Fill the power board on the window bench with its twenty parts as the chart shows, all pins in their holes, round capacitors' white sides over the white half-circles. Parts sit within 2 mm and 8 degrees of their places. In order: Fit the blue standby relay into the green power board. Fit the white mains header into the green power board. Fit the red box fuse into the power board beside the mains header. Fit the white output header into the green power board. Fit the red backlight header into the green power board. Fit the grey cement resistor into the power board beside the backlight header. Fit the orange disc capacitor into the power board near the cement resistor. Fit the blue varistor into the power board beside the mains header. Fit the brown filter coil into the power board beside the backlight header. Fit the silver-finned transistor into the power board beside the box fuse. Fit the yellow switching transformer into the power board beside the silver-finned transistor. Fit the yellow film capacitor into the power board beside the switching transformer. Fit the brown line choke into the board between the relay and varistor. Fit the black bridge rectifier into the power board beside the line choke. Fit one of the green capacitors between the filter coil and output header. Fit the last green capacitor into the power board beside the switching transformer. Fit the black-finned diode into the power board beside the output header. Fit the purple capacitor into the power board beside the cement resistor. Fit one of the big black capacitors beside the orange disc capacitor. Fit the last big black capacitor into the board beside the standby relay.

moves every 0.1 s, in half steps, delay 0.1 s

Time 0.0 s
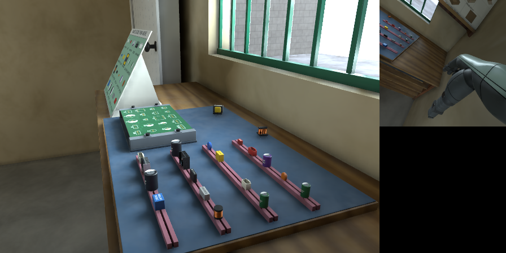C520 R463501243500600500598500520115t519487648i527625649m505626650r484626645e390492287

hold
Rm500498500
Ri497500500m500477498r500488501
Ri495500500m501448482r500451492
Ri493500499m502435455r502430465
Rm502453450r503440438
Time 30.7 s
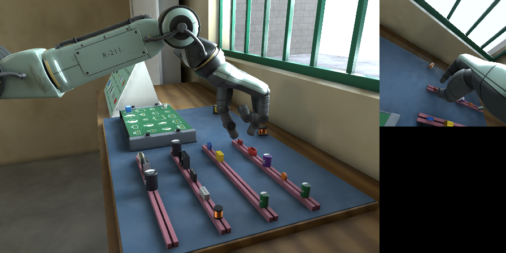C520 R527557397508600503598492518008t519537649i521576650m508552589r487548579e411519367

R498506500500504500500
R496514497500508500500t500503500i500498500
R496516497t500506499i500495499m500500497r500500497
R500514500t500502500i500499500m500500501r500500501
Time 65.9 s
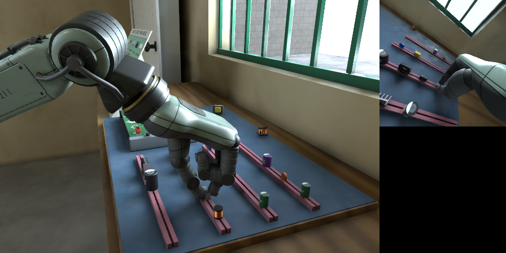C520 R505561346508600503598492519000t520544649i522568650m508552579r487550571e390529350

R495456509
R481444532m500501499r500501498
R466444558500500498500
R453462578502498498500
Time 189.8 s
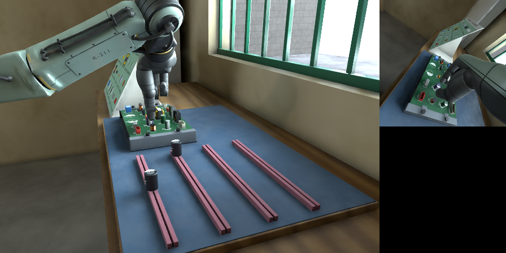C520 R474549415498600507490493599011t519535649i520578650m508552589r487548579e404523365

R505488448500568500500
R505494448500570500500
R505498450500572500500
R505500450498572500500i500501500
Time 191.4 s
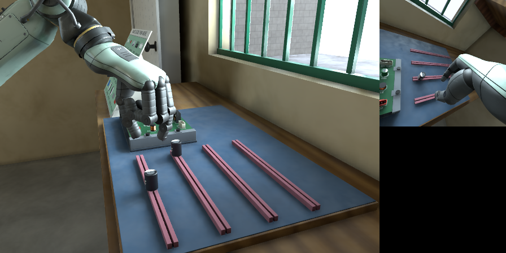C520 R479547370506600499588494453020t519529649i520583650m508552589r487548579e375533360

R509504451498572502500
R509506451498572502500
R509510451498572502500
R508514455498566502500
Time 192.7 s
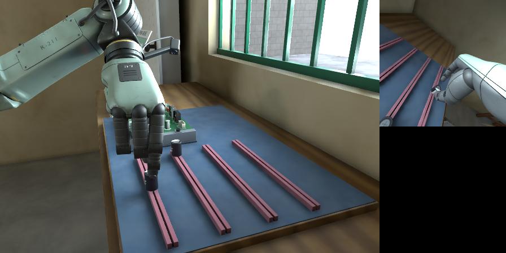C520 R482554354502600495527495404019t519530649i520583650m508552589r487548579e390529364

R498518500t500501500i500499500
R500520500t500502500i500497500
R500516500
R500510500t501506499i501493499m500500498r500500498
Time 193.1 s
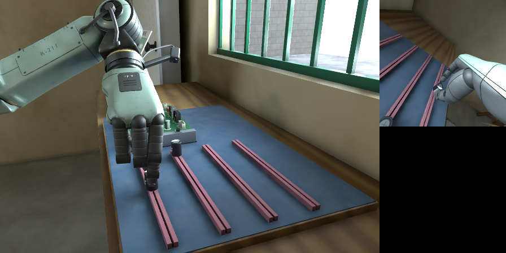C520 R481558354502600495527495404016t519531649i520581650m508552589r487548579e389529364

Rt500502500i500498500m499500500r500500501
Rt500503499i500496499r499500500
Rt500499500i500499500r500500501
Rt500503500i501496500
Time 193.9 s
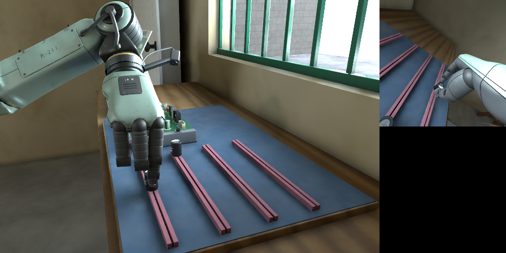C520 R481558354502600495527495404009t520536649i521574650m508553590r487548579e389529364

Rt500506499i500494498m500499496r500500496
Ri501494498
Rt501506499m500500496r500500496
Ri501495499m501500496r500500497
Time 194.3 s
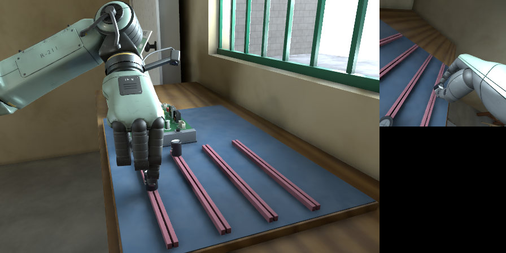C520 R481558354502600495527495404007t519536649i522573650m508552586r487549575e389529364

Rr500500497
Rm500500496r500500497
hold
R500498502m500500496r500501497
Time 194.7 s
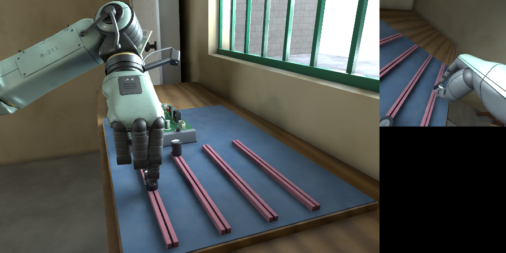C520 R481558353502600495527495404007t519536649i521573650m508553581r487549572e389529364

R499480504500496500500
R497458508500490500500m500501498r500501498
R492448527500468500500
R485452546500444500500
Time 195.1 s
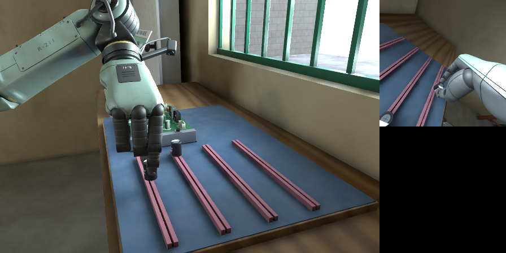C520 R481551357502600495539495408008t519536649i521573650m508553578r487550569e388530364

R482468554500432500500
R482482558502428500500
R482492558502428500500
R484498558502426500500
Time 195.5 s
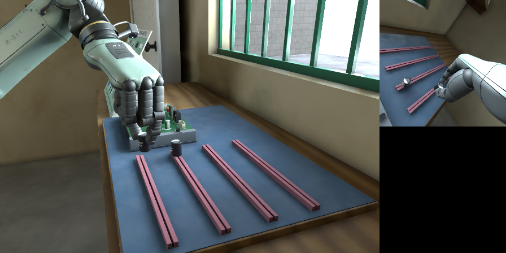C520 R477545369504600497580495440008t519536649i521573650m508553578r487550569e377533362

R484500558502426500500
R482500558502428498500
R482502558502428500500
R484502558502426500500
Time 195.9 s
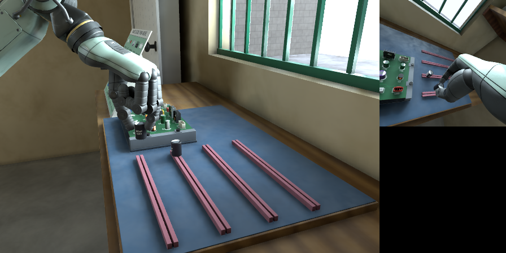C520 R473545382505600499600495492008t519536649i521573650m508553578r487550569e369534359

R484500558502426500500
R484500558502426500500
R484500558504426501500
R484502558504428503500
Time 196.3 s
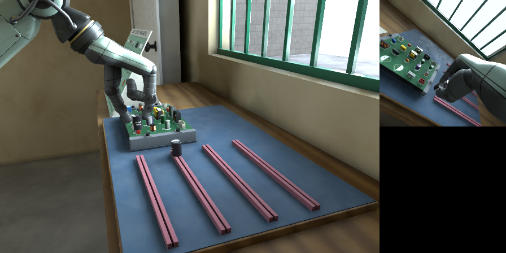C520 R469545395505600501588495546008t519536649i521573650m508553578r487550569e370534359

R486502559502428502500
R486500559502426502500
R484500558502426502500
R484500558502426502500
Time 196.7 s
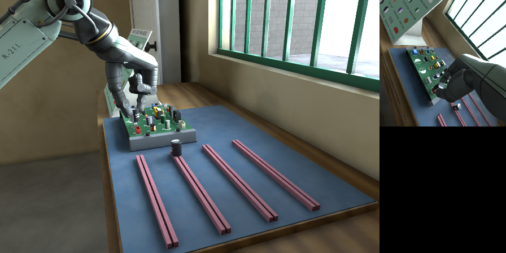C520 R466545408503600503551496586008t519536649i521573650m508553578r487550569e380532361

R484502558502426502500
R484504558502426502500
R486508559502428502500
R486512555502434502500
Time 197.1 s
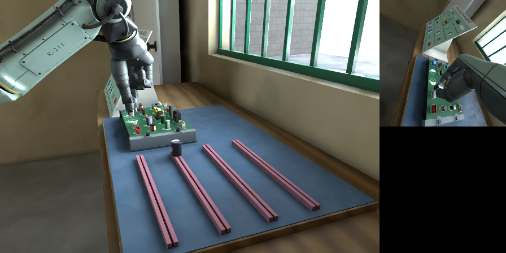C520 R462546421501600504497496600008t519536649i521573650m508553578r487550569e393528366

R491522535502456502500
R496526516502480502500
R497518504
hold
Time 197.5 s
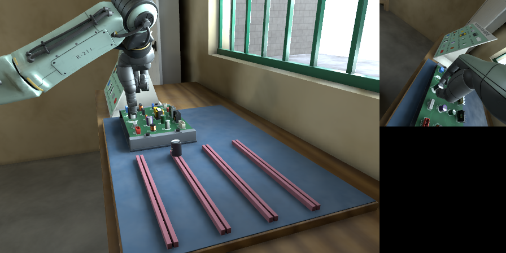C520 R460551426499600505476495597008t519536649i521573650m508553578r487550569e397526369

hold
hold
hold
R500502498
R500504498
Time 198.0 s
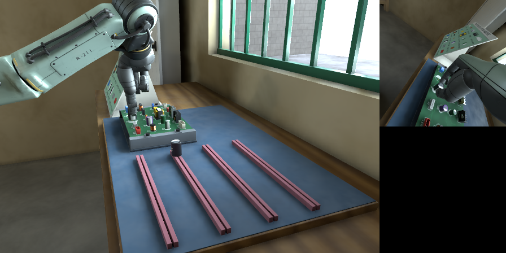C520 R460551426499600505476495597008t519536649i521573650m508553578r487550569e397526369

R500506500
hold
Rt502506499r500501500
hold
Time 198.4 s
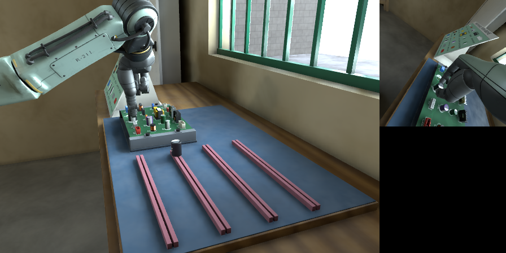C520 R461552426499600505476495597008t519536649i521573650m508553578r487550569e397526369

hold
R500504500
R500506500t500505499i500496499
Rt500502500i500499500
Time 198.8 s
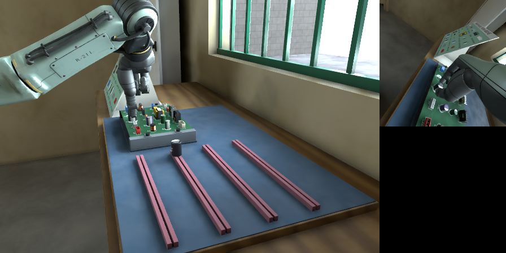C520 R461553426499600505476495597008t520537649i521573650m508553578r487551569e397526369

Rt500499500i500501500
hold
Rt500499500i500501500
Rt500499500
Rt500496500i499503500
hold
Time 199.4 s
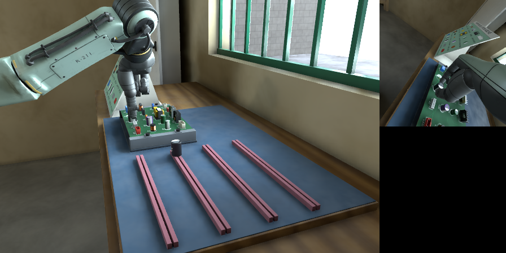C520 R461553426499600505476495597010t520535649i521575650m508553578r487551569e397526369

Rt500498500i499504500m500500502r500499502
Rm500498505r500498506
Rm500499504r500498507
Rr500499507
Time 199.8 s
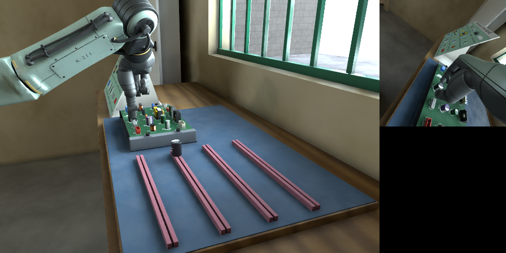C520 R461553426499600505476495597015t520532649i520580650m508552582r487549573e397526369

Rt499500500m500500503r500500505
hold
hold
Rm500500503
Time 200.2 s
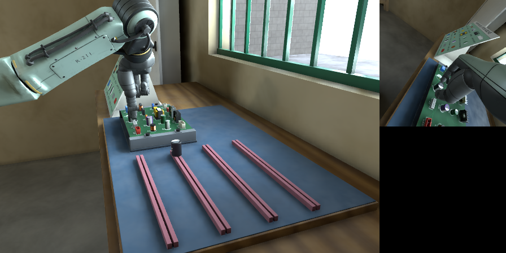C520 R461553426499600505476495597015t519532649i520580650m508552586r487549579e397526369

hold
Rm500500503
Rm500500503
R500496500m500501502
R500480500
R505464497500504500500
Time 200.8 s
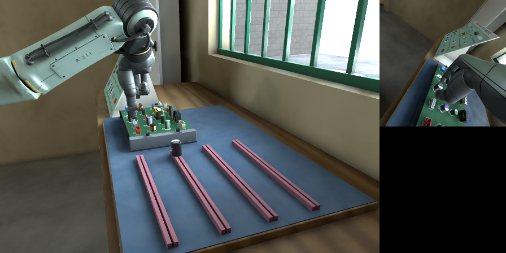C520 R460551426499600505477495597015t519532649i520580650m508552589r487549579e397526369

R520466475500528500500t500497500i499503500
R537478451500552500500
R545490438500566500500
R548496434500570500500
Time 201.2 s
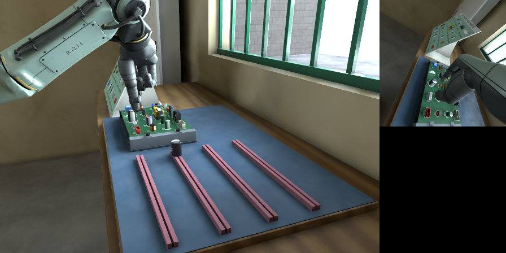C520 R467546417500600505510495599019t519529649i520583651m508553589r487549579e395527365

R548500434500570500500
R547500436500570500500
R547502436498570498500
R547502436498570498500
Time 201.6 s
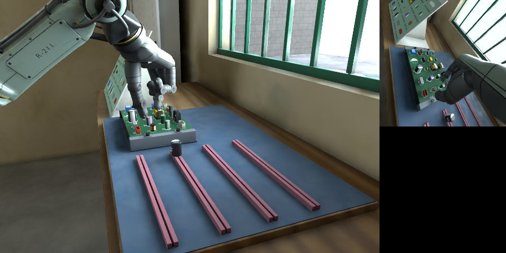C520 R478546403502600505559495581020t519529649i520583651m508553589r487549579e388530360

R547504436498570498500
R547508436498568498500
R542516443498560498500
R535526454498550498500
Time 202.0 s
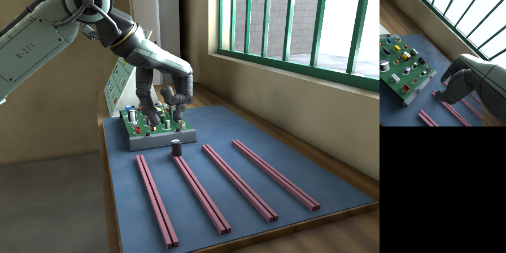C520 R488547389504600503590495543020t519529649i520583651m508553589r487549579e385531359

R520530471498532498500
R508528487498516500500
R503518496
hold
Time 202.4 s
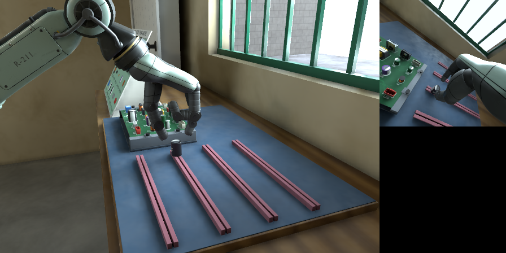C520 R491553385504600502596495528020t519529649i520583651m508553589r487549579e383531359

R500502502
hold
R500502500t500501500
R500508500500498500500
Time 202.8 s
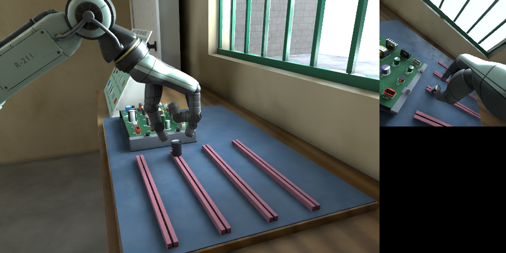C520 R491553385505600502596495528019t519529649i520583651m508553589r487549579e383532359

R498516500i500499500
R498520500
R500518500t500503500i500496500
R500514500t501504499i501495499
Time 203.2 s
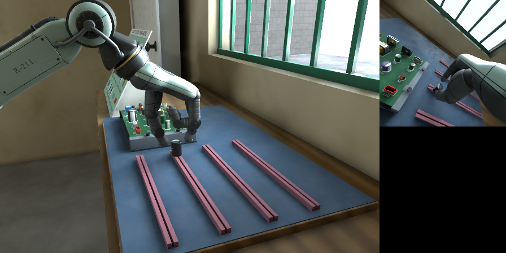C520 R491557385505600502596495529018t519530649i520582651m508553589r487549579e381532359

R500510500t500508498i501492498m500500497r500500497
Rt500501500i500499500m499500500r500500501
Rr500500501
Rt500498501i500501501
